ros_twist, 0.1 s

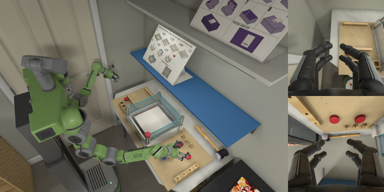R 642 -450 148, 82 -11 -56, 14 99 0, 56, tips 18 -36 146, 18 36 147, -18 36 146, -18 -36 146. L 542 408 226, 64 0 -77, 1 -100 1, 18, tips 18 17 147, 18 -17 147, -18 -17 146, -18 17 146. Base. Camera 117 -813 1240, 36 61 -70, 86 -51 0

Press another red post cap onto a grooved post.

right_twist: {linear: {x: 0.001, y: -0.017, z: -0.009}, angular: {x: 0.00, y: 0.00, z: 0.00}}
right_gripper: {position: 0.056}
right_thumb: {thumb_x: 0.000, thumb_y: 0.000, thumb_z: 0.000}
right_index: {index_x: 0.000, index_y: 0.000, index_z: 0.000}
right_middle: {middle_x: 0.000, middle_y: 0.000, middle_z: 0.000}
right_ring: {ring_x: 0.000, ring_y: 0.000, ring_z: 0.000}
left_twist: {linear: {x: 0.001, y: -0.018, z: 0.007}, angular: {x: 0.00, y: 0.00, z: 0.00}}
left_gripper: {position: 0.018}
left_thumb: {thumb_x: 0.000, thumb_y: 0.000, thumb_z: 0.000}
left_index: {index_x: 0.000, index_y: 0.000, index_z: 0.000}
left_middle: {middle_x: 0.000, middle_y: 0.000, middle_z: 0.000}
left_ring: {ring_x: 0.000, ring_y: 0.000, ring_z: 0.000}
cmd_vel: {linear: {x: 0.000, y: 0.000}, angular: {z: 0.00}}
